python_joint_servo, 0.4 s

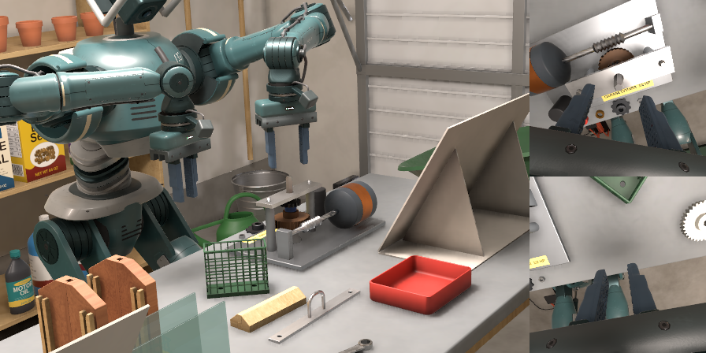R joints 111 57 -103 118 -78 89 -120, 396 -229 162, 1 0 -100, -1 -100 0, 24. L joints 109 11 -101 83 110 -86 35, 466 -6 180, -1 0 -100, -56 -83 0, 54. Torso joints 311. Base. Camera 1488 -1330 625, -61 74 -27, 78 62 -6
right.servo_j([1.944, 0.990, -1.798, 2.053, -1.357, 1.549, -2.095])
right.gripper.move(0.024)
left.servo_j([1.905, 0.188, -1.763, 1.440, 1.918, -1.498, 0.611])
left.gripper.move(0.054)
torso.move(0.311)
base.move(0.000, 0.000, 0.000)

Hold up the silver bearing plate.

left.servo_j([1.868, 0.184, -1.706, 1.432, 1.868, -1.539, -0.018])
